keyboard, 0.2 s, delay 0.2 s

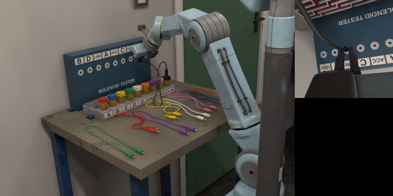R -50 346 1419, -51 70 50, -71 -1 -70, 11. Camera 504, -2 34 94, 100 5 0

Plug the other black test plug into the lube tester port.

> a5 w5 x11
